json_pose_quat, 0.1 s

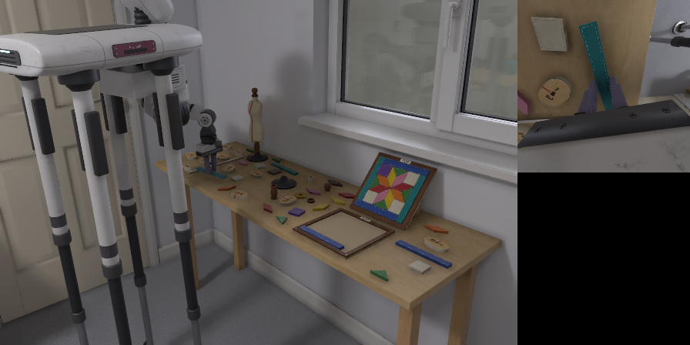R 498 104 44, 0 0 -100, -100 3 0, 23. Base. Camera -738 -1277 741, 69 62 -36, 66 -75 -4
{"arm": {"position": [0.498, 0.104, 0.044], "rotation": [0.001, -0.696, 0.718, 0.000], "gripper": 0.023}, "base": [0.000, 0.000, 0.000]}

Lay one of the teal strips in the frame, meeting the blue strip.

{"arm": {"position": [0.513, 0.071, 0.074], "rotation": [0.001, -0.716, 0.698, 0.000], "gripper": 0.020}}
